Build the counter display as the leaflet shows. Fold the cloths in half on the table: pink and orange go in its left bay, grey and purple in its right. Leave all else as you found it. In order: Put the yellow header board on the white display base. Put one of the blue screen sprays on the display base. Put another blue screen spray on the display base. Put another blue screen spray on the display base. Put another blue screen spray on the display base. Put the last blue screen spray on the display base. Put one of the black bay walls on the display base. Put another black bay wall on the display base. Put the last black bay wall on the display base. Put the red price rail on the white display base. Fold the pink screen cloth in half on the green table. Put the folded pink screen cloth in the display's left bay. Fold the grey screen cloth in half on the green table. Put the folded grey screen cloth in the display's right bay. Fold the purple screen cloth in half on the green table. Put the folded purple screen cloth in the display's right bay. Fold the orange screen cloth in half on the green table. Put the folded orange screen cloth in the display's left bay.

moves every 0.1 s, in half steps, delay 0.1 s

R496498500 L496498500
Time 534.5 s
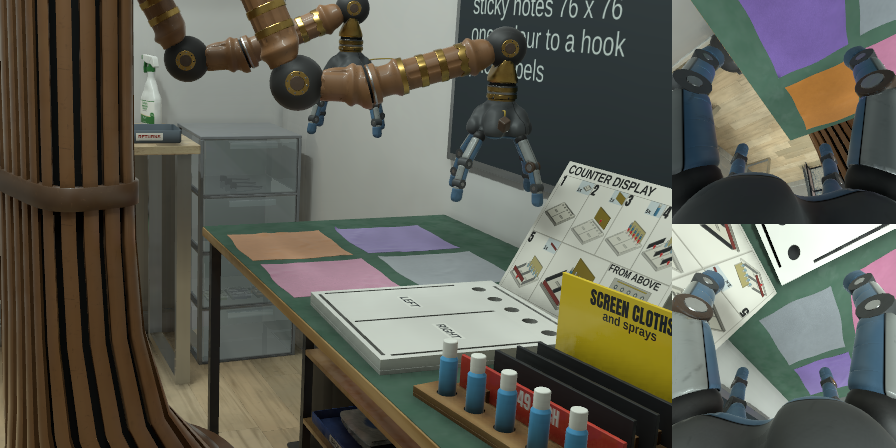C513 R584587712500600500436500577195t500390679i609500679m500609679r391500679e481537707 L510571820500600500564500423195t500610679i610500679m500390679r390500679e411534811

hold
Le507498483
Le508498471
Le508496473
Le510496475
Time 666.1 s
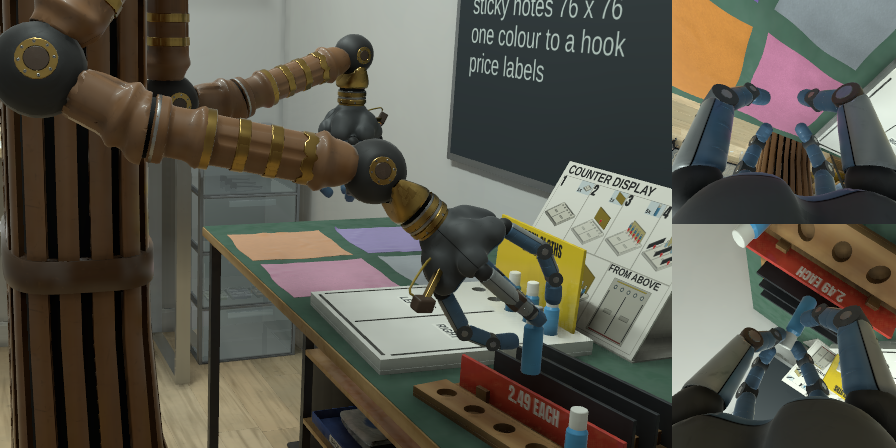C513 R569595541577564506492500600016t500491680i545500679m501527682r468500679e416522519 L510594731500600500600500510060t500540679i540500679m500460679r460500679e425546675

R496500576e501518546
R496500578500498500500e503518544
R496502578500496500500e503518542
R496502576e503516540
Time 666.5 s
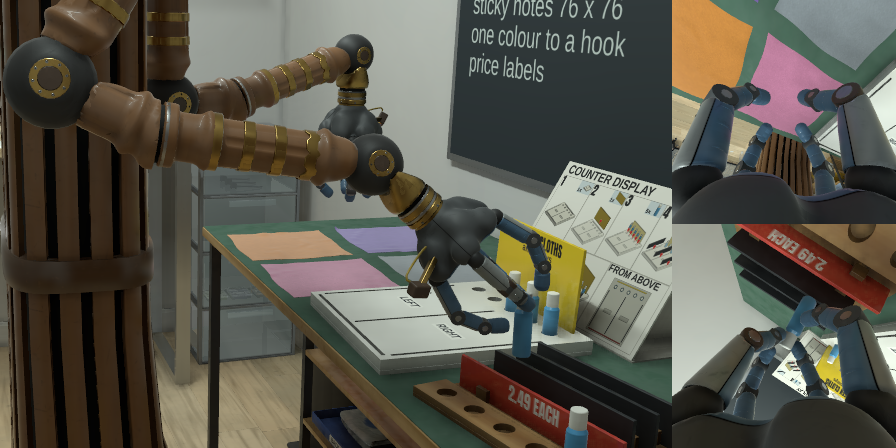C513 R569596558576564507491500600016t500491680i545500679m501527682r468500679e416527530 L510594731500600500600500510060t500540679i540500679m500460679r460500679e425546675

R494502576e505516538
R496500576500498500500e507514539
R496500576
R494502576
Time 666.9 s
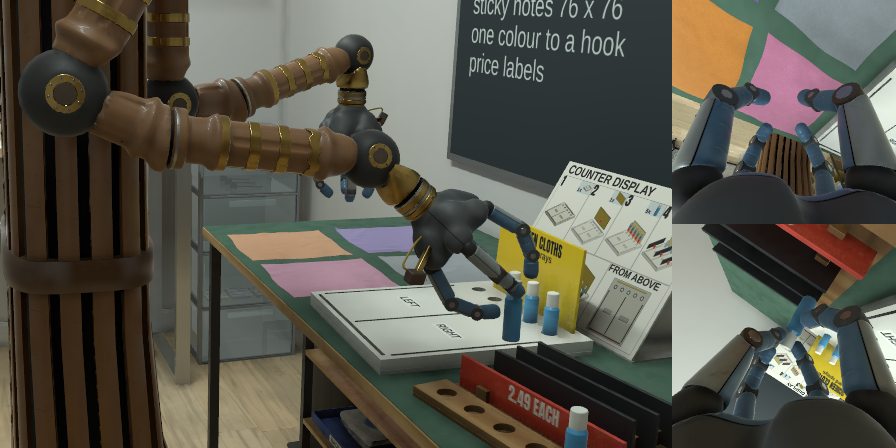C513 R569596575576564508490500599016t500491680i545500679m501527682r468500679e417530540 L510594731500600500600500510060t500540679i540500679m500460679r460500679e425546675

R496502576502498500500
R496500576502496500500
R496500576
R496502576500498500500
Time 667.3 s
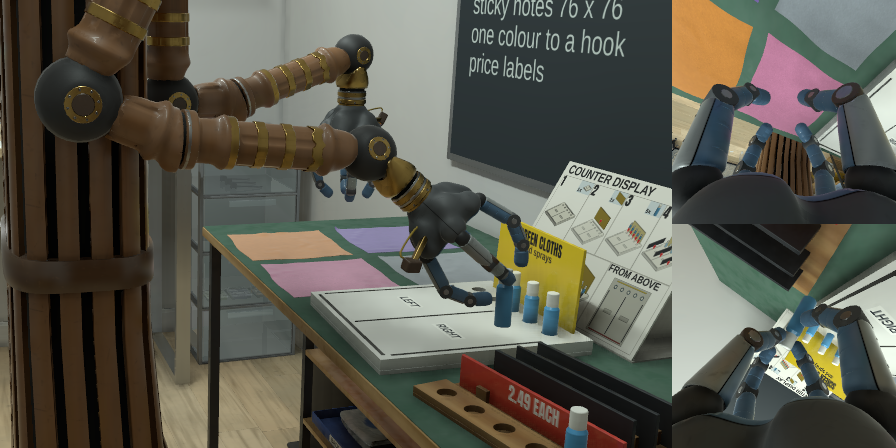C513 R568597593576564509488500599016t500491680i545500679m501527682r468500679e420533547 L510594731500600500600500510060t500540679i540500679m500460679r460500679e425546675

R496502574500498500500
R496500576
R496502576502498500500
R496502574e537516511
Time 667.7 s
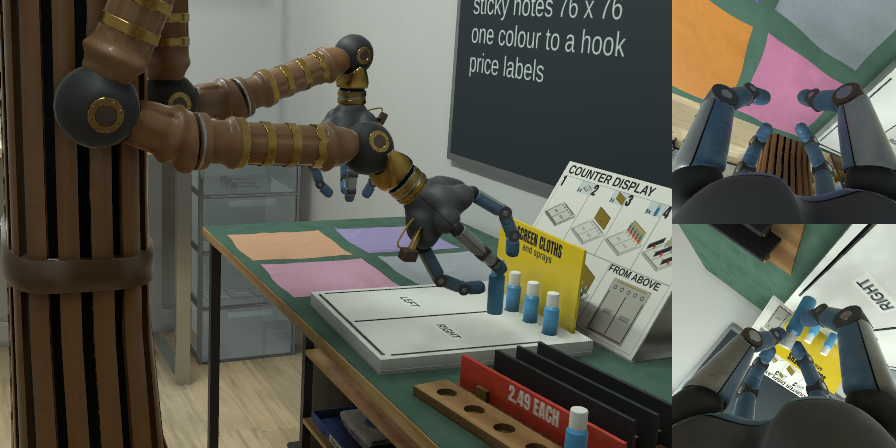C513 R568598610576564510487500599016t500491680i545500679m501527682r468500679e424536554 L510594731500600500600500510060t500540679i540500679m500460679r460500679e425546675

R496502574500498500500e544518505
R496500576500496500500
R496500576
R496500576
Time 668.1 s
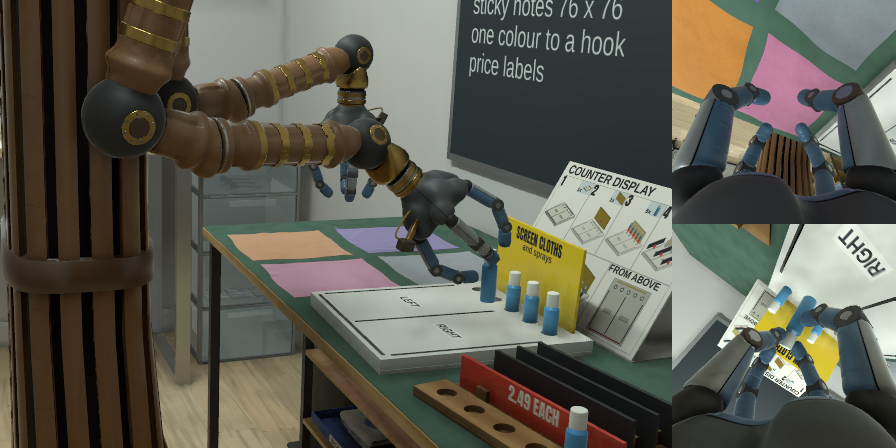C513 R568598629576564511486500599016t500491680i545500679m501527682r468500679e435540558 L510594731500600500600500510060t500540679i540500679m500460679r460500679e425546675

R496500574
R496502574500496502500
R496502574
R503502572502498500500
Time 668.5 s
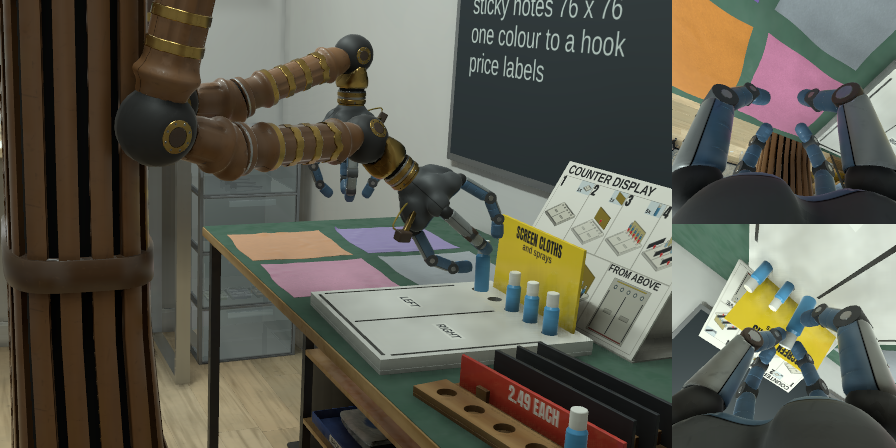C513 R568599644576564511485500599016t500491680i545500679m501527682r468500679e443543561 L510594731500600500600500510060t500540679i540500679m500460679r460500679e425546675

R511506569502498500500
R524510560
R536514553
R541516543
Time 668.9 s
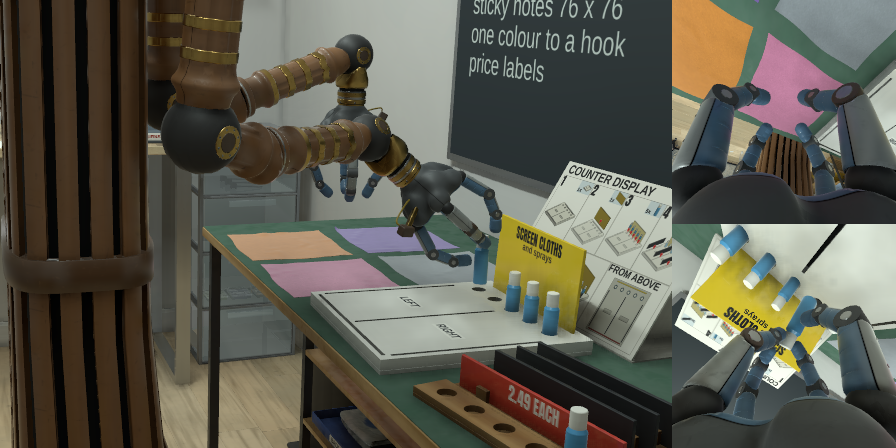C513 R571600660576564512484500599016t500491680i545500679m501527682r468500679e458545566 L510594731500600500600500510060t500540679i540500679m500460679r460500679e425546675

R538518533
R524522522
R513522511
R502520502
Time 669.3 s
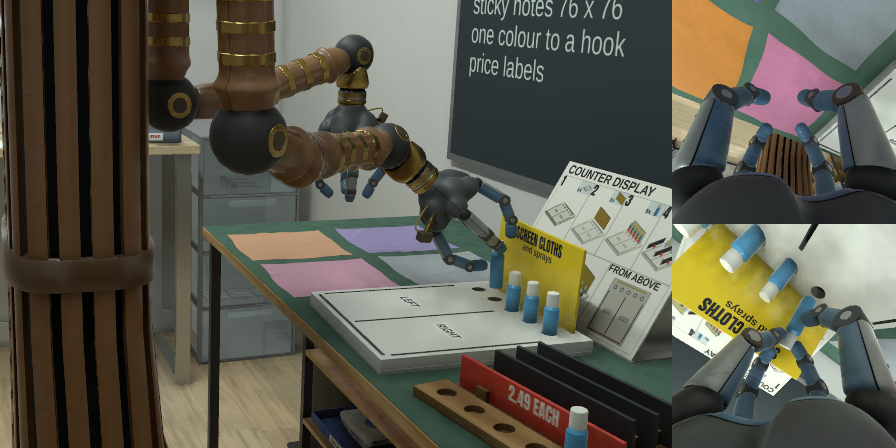C513 R580605668576564512484500599016t500491680i545500679m501527682r468500679e472545571 L510594731500600500600500510060t500540679i540500679m500460679r460500679e425546675

R498516498
R498510496
hold
hold
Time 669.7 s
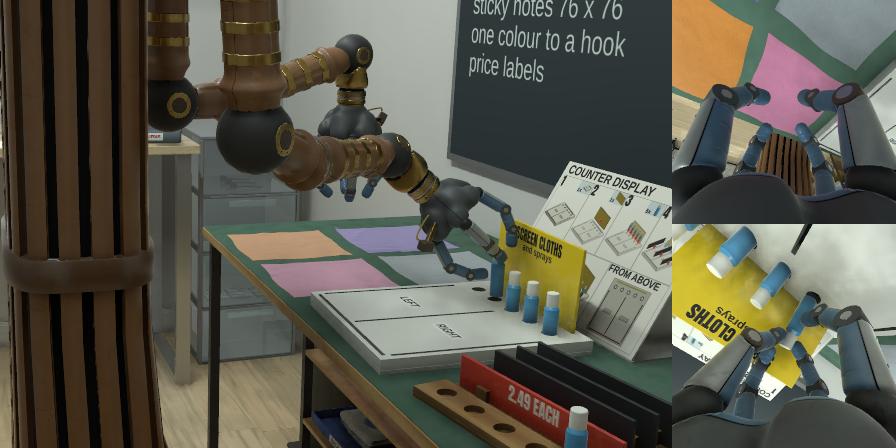C513 R580609668576564513484500599016t500491680i545500679m501527682r468500679e474545571 L510594731500600500600500510060t500540679i540500679m500460679r460500679e425546675

hold
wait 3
R500498496
hold
hold
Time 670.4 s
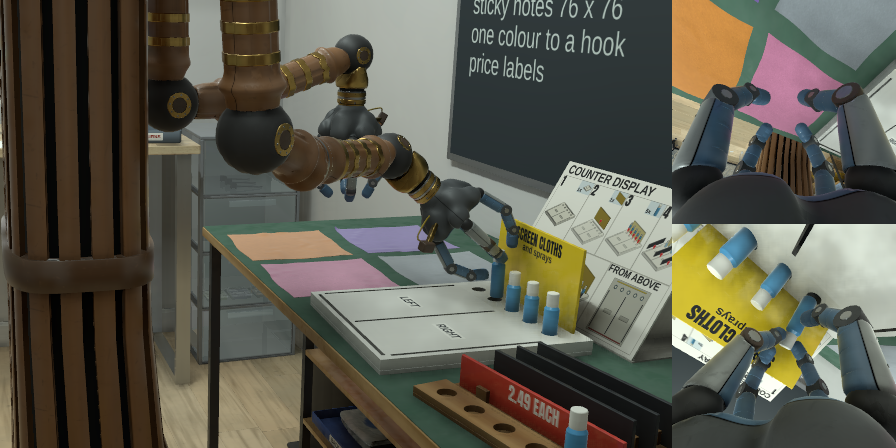C513 R580609668576564513484500599016t500491680i545500679m501527682r468500679e474545571 L510594731500600500600500510060t500540679i540500679m500460679r460500679e425546675

hold
R498498496
R498500496504500498500
R496500494506500498500
R496500494508500501500
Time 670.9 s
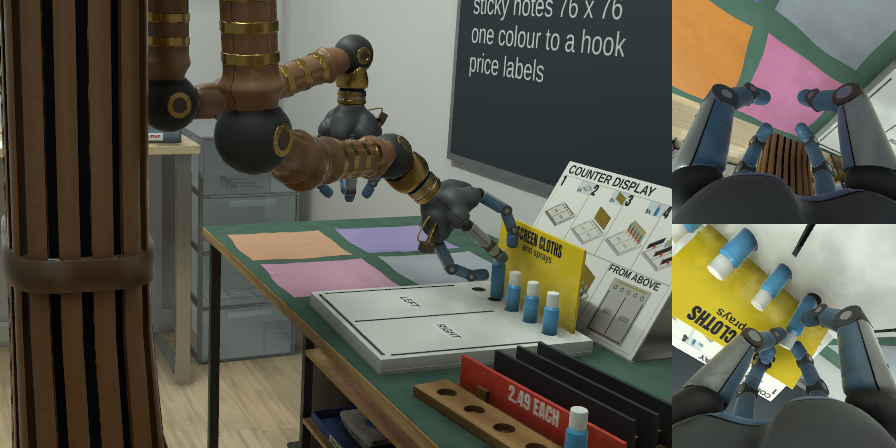C513 R580609668576564514484499599016t500491680i545500679m501527682r468500679e473545571 L510594731500600500600500510060t500540679i540500679m500460679r460500679e425546675

R496500494508500501500
R496500494508500499500
R498498494508500499500
R498498496
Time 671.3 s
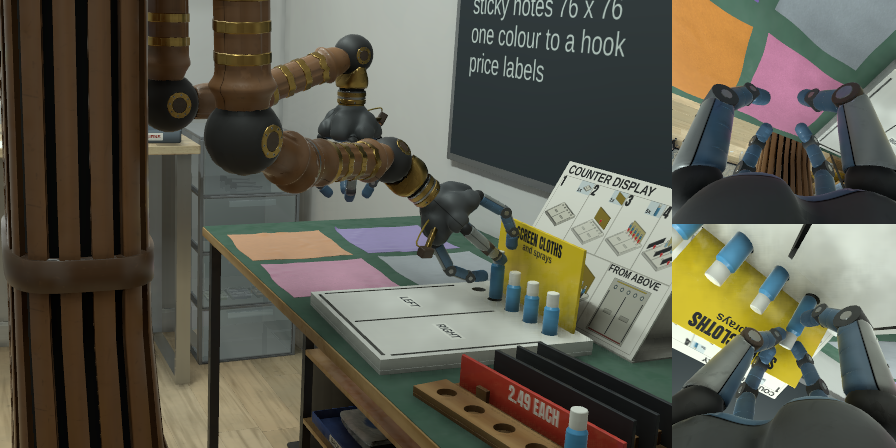C513 R580610667576563517484493598016t500491680i545500679m501527682r468500679e469546570 L510594731500600500600500510060t500540679i540500679m500460679r460500679e425546675

R498500496502500500500
hold
hold
hold
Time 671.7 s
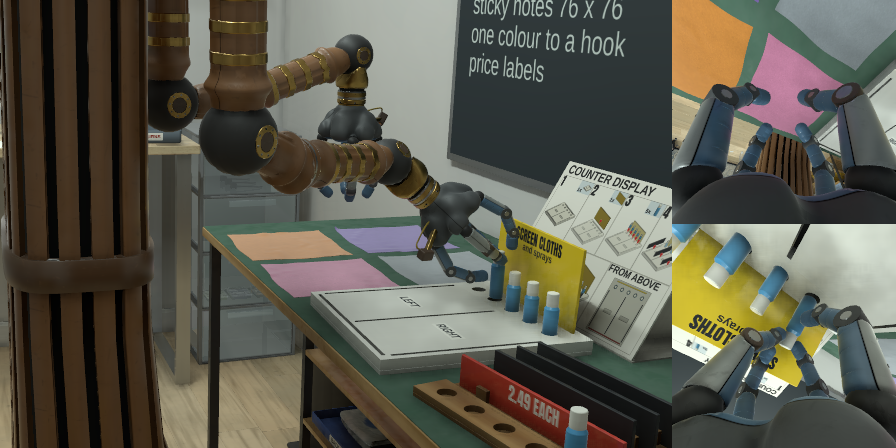C513 R580610667576562519484491598016t500491680i545500679m501527682r468500679e468546569 L510594731500600500600500510060t500540679i540500679m500460679r460500679e425546675

hold
R498500500
hold
R498500500
R498502500
R498502498
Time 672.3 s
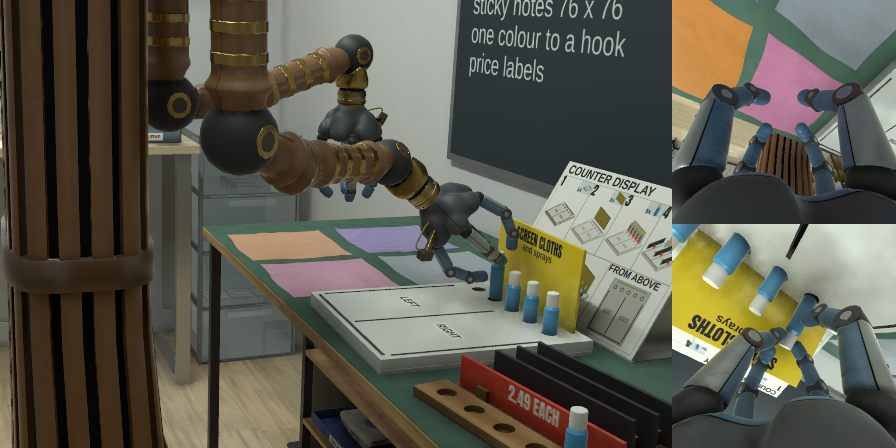C513 R580610667576562518484491598016t500491680i545500679m501527682r468500679e468546569 L510594731500600500600500510060t500540679i540500679m500460679r460500679e425546675

R498502498
R498504498
R498504498
R500506498
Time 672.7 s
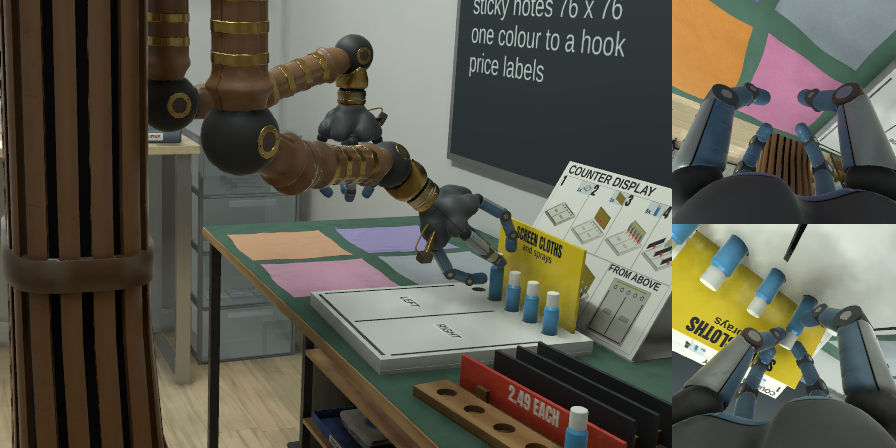C513 R579611667576562518484491598016t500491680i545500679m501527682r468500679e469546569 L510594731500600500600500510060t500540679i540500679m500460679r460500679e425546675

R500506498
R498504498
hold
R498498498
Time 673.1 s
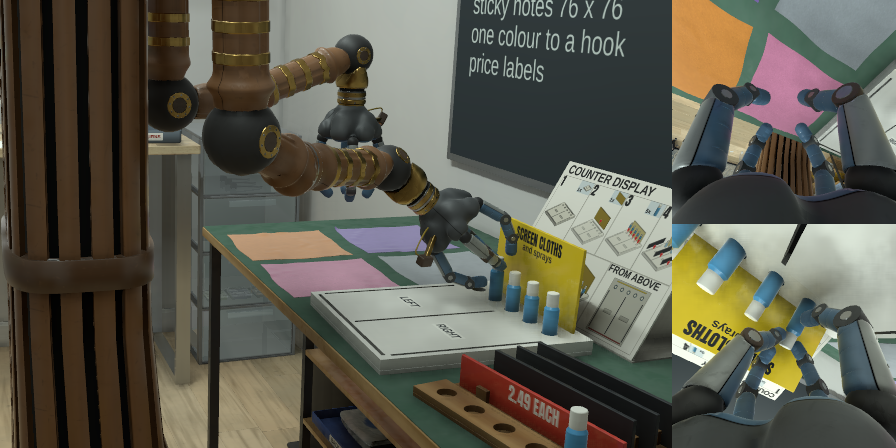C513 R580613667576562518484491598016t500491680i545500679m501527682r468500679e469546570 L510594731500600500600500510060t500540679i540500679m500460679r460500679e425546675

hold
hold
R500504498
R500510498
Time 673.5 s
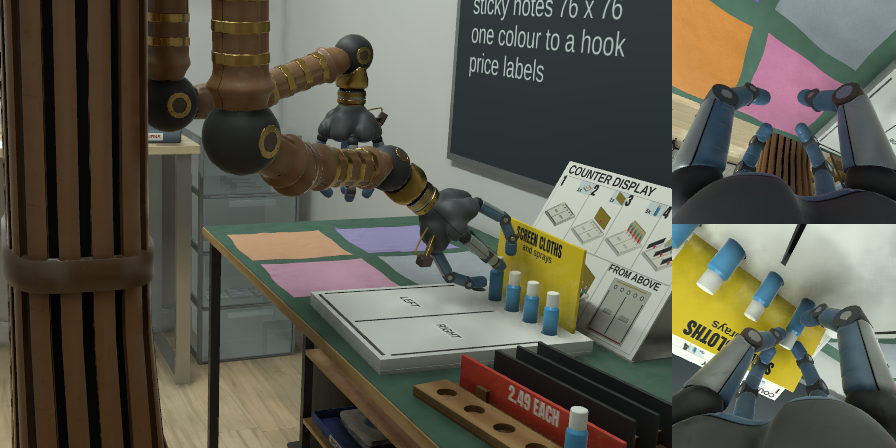C513 R580613667576562518484491598016t500491680i545500679m501527682r468500679e469546569 L510594731500600500600500510060t500540679i540500679m500460679r460500679e425546675

R498512498
R498510498
R498506498
hold
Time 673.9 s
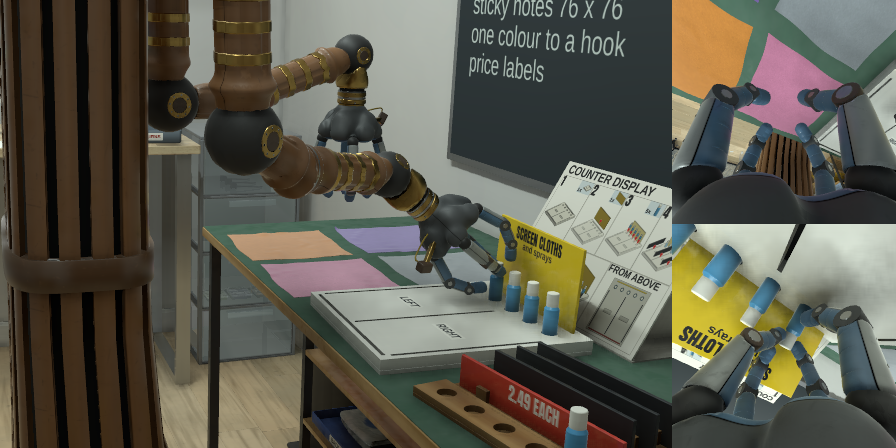C513 R580615667576562518484491598016t500491680i545500679m500527682r468500679e470546570 L510594731500600500600500510060t500540679i540500679m500460679r460500679e425546675

hold
Rt500496500m500503500
hold
hold
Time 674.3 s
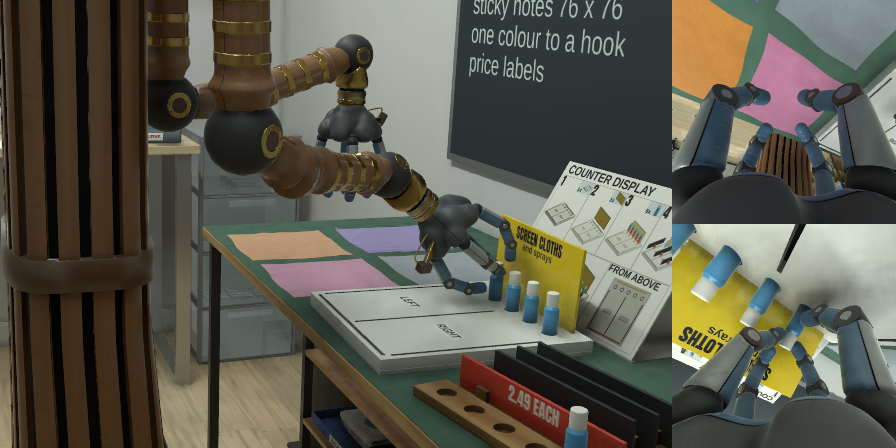C513 R579616667576562519484491598019t500489679i545500679m500528682r468500679e470546570 L510594731500600500600500510060t500540679i540500679m500460679r460500679e425546675

Rt500496500m500503500
Rt500496500m500503500
Rm500503500
Rt500496500m500503500
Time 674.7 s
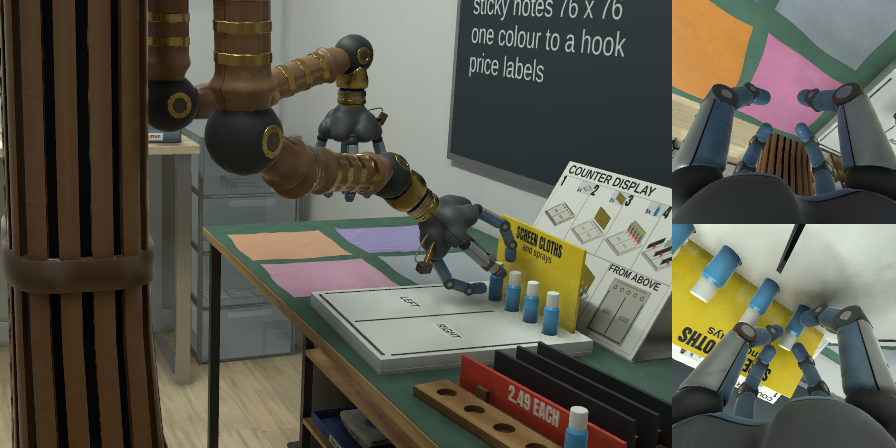C513 R580616667576562519484491598027t500484679i545500679m500532682r468500679e470546570 L510594731500600500600500510060t500540679i540500679m500460679r460500679e425546675

Rm500503500
Rt500497499
Rt500497499m500503499
Rt500497500m500503500
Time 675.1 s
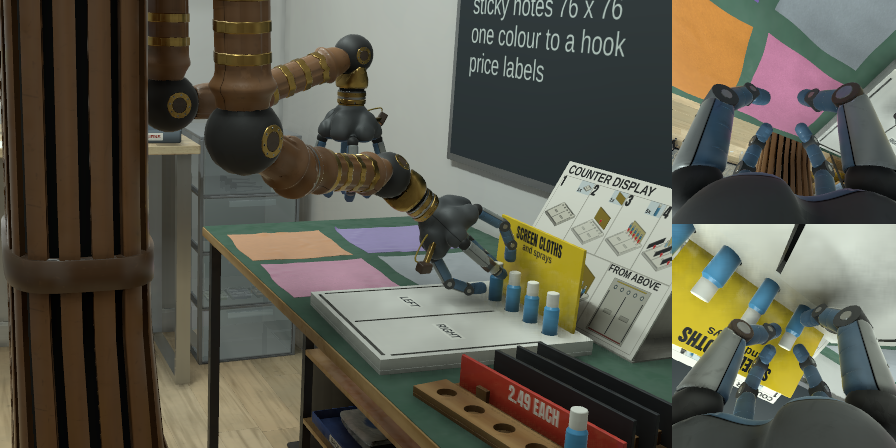C513 R580616667576562519484491598034t500481679i545500679m500535682r468500679e470546570 L510594731500600500600500510060t500540679i540500679m500460679r460500679e425546675

hold
Rm500502499
R498490498t500499500m500502499
R498478498m500501499
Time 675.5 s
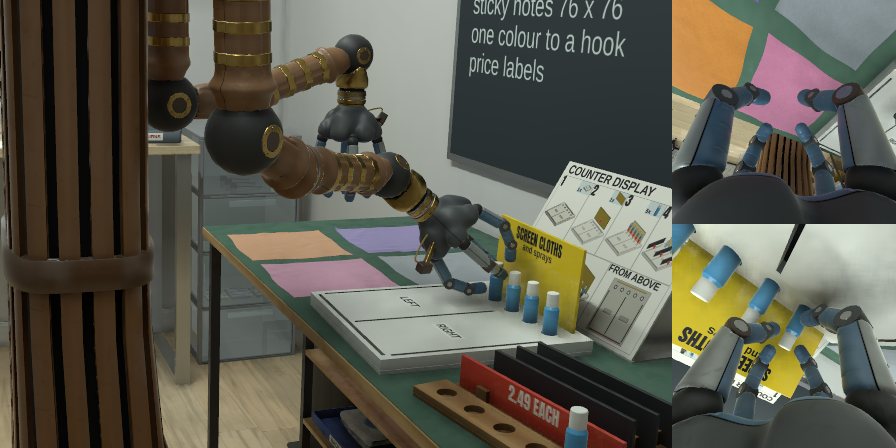C513 R580616667576562518484491598039t500478679i545500679m500537681r468500679e470546570 L510594731500600500600500510060t500540679i540500679m500460679r460500679e425546675

R494468498m500499499
R490460495m500498499
R479454488
R467450483m500498498
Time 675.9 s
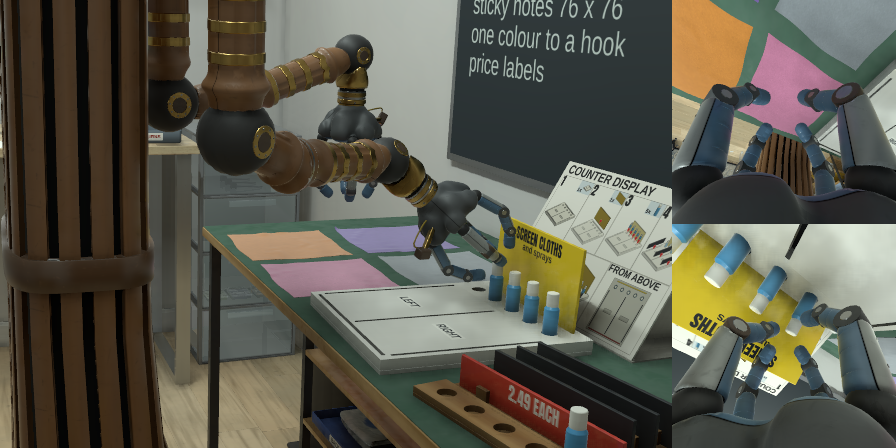C513 R578608666576563519484491598039t500478679i545500679m500537680r468500679e467546569 L510594731500600500600500510060t500540679i540500679m500460679r460500679e425546675

R458448477
R456448467m500499499
R470464448500502498500
R487482429500504498500e433488483
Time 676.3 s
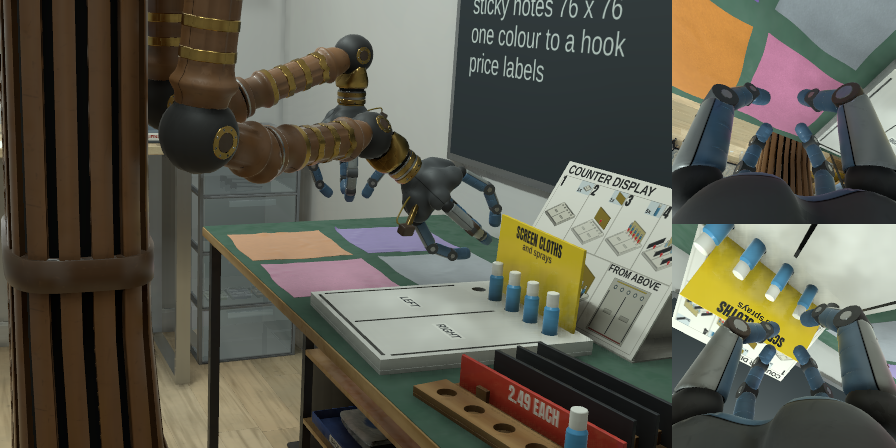C513 R569597660576563519483490598037t500478679i545500679m500535679r468500679e455545565 L510594731500600500600500510060t500540679i540500679m500460679r460500679e425546675

R500492418498504500500e437488485
R505496412498504500500
R505500410498504498500
R505500410498504498500
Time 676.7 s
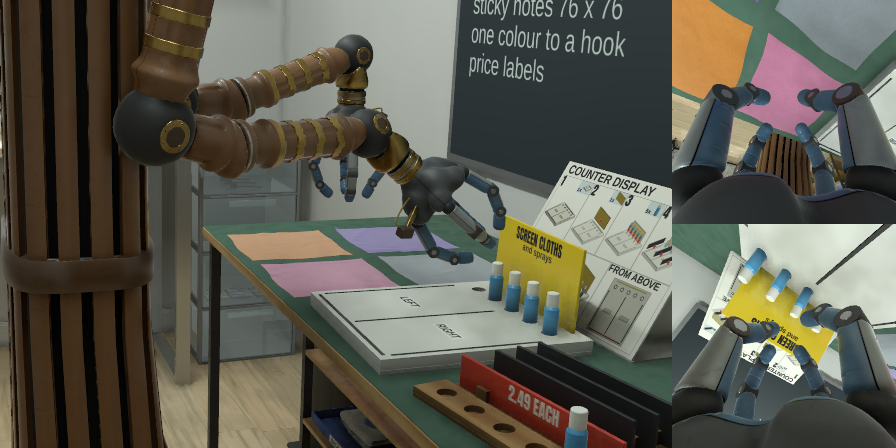C513 R569595642576563517486491599037t500478679i545500679m500535679r468500679e441542561 L510594731500600500600500510060t500540679i540500679m500460679r460500679e425546675

R505498412498504500500
R505498412498504500500
R507500412498504500500
R507500410498506500500
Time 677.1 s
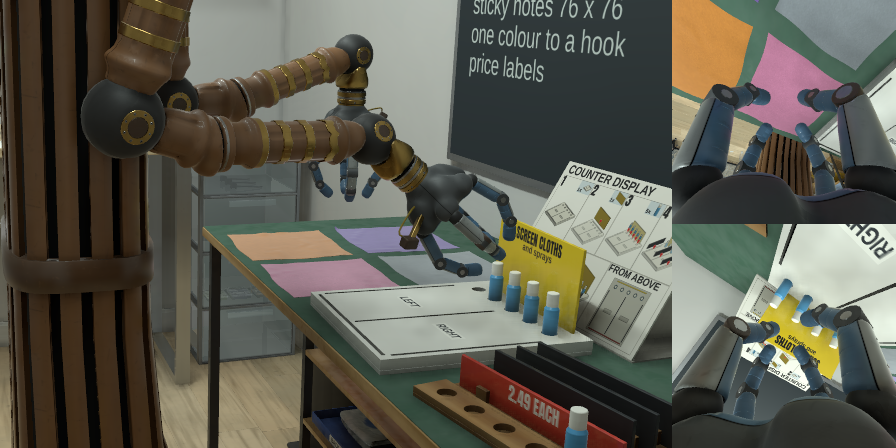C513 R570595623576563514488493599037t500478679i545500679m500535679r468500679e431539556 L510594731500600500600500510060t500540679i540500679m500460679r460500679e425546675

R505498410
R505498410498504500500
R507498412498504498500
R505500412498504500500
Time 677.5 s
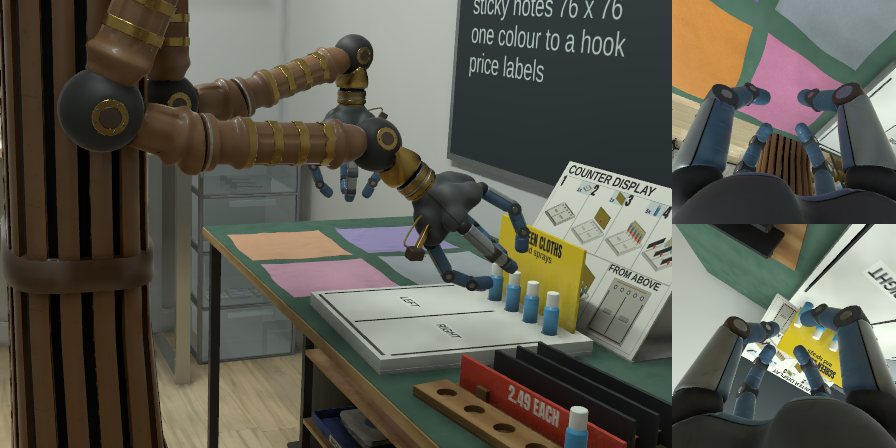C513 R571595603577563511491494599037t500478679i545500679m500535679r468500679e426536550 L510594731500600500600500510060t500540679i540500679m500460679r460500679e425546675

R505498412498504500500
R505498412498504500500
R505498412498504500500
R505498412498504500500e490490477
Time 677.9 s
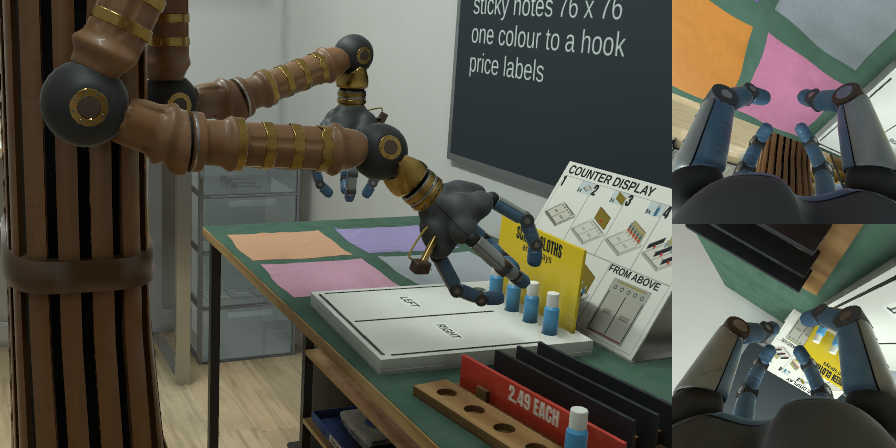C513 R572595583577564508493495600037t500478679i545500679m500535679r468500679e422534543 L510594731500600500600500510060t500540679i540500679m500460679r460500679e425546675

R505498412498504500500
R505498412498504500500
R505498412498504500500
R505498412498504500500
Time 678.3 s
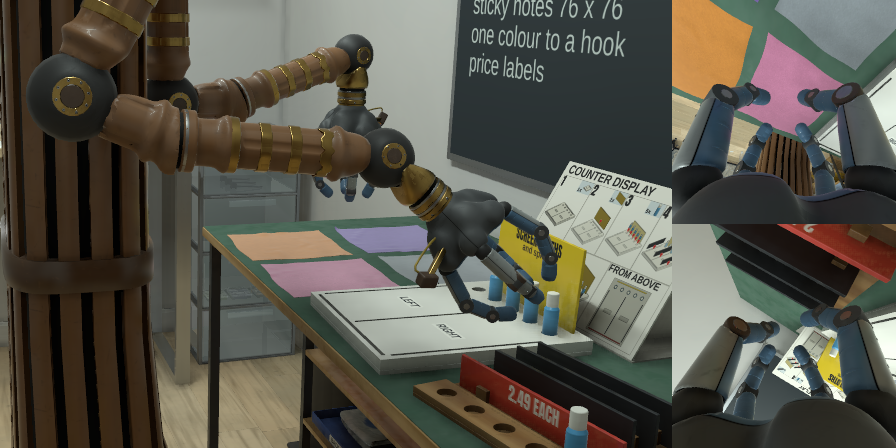C513 R573595564577564506496496600037t500478679i545500679m500535679r468500679e420531536 L510594731500600500600500510060t500540679i540500679m500460679r460500679e425546675

R504498414498504500500
R505500412498504500500
R505498412498504498500
R504498414498504498500
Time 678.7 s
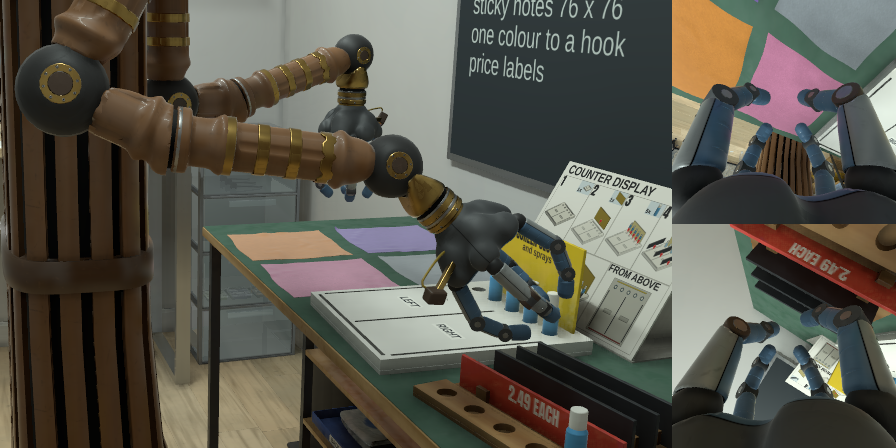C513 R575595544577564503498497600037t500478679i545500679m500535679r468500679e420528527 L510594731500600500600500510060t500540679i540500679m500460679r460500679e425546675

R503498412496504500500
R504498414
R504498414498504500500e507482460
R504498414498504500500e507482462
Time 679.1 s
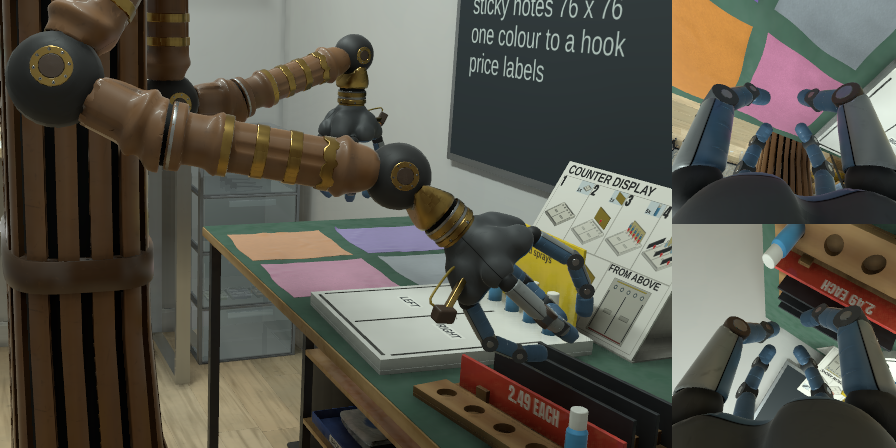C513 R576595525577564500501499600037t500478679i545500679m500535679r468500679e421524517 L510594731500600500600500510060t500540679i540500679m500460679r460500679e425546675

R502502418498504500500
R502508424498504500500
R500524448
R498538474
